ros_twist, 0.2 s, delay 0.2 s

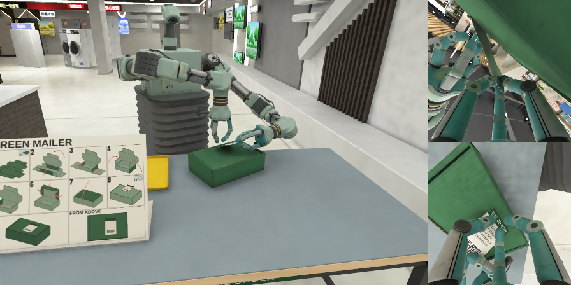R 459 39 122, -1 -1 -100, -58 81 0, 19, tips 0 -18 146, 15 9 147, -15 9 147. L 547 83 133, -9 -99 -11, 34 8 -94, 0, tips 0 7 147, 5 -4 147, -6 -4 146. Base. Camera 1376 -509 553, -80 46 -39, 49 87 2

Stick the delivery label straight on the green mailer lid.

right_twist: {linear: {x: -0.002, y: -0.003, z: -0.051}, angular: {x: 0.00, y: 0.00, z: 0.00}}
right_gripper: {position: 0.020}
right_thumb: {thumb_x: 0.000, thumb_y: 0.000, thumb_z: 0.000}
right_index: {index_x: 0.000, index_y: 0.000, index_z: 0.000}
right_middle: {middle_x: 0.000, middle_y: 0.000, middle_z: 0.000}
left_twist: {linear: {x: 0.000, y: 0.000, z: 0.000}, angular: {x: 0.00, y: 0.00, z: 0.00}}
left_gripper: {position: 0.013}
left_thumb: {thumb_x: 0.000, thumb_y: 0.000, thumb_z: 0.000}
left_index: {index_x: 0.000, index_y: 0.000, index_z: 0.000}
left_middle: {middle_x: 0.000, middle_y: 0.000, middle_z: 0.000}
cmd_vel: {linear: {x: 0.000, y: 0.000}, angular: {z: 0.00}}
